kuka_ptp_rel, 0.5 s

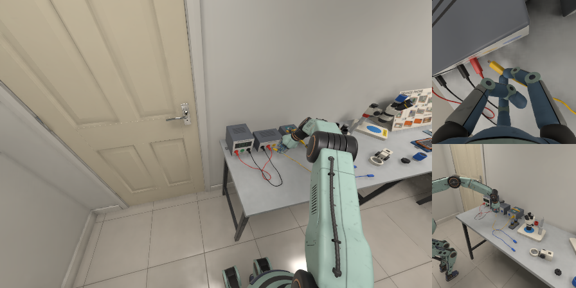R joints 36 62 50 30 57 95, 594 -353 811, 29 20 -94, -77 -53 -35, 13, tips 0 27 98, 5 4 144, -9 4 146. Torso joints 247. Base. Camera 54 192 1498, 70 -16 -70, -22 -98 0

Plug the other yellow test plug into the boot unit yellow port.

PTP_REL {A1 -0.12, A2 -14.02, A3 24.85, A4 1.50, A5 -17.91, A6 20.25}
GRIP(0.0)
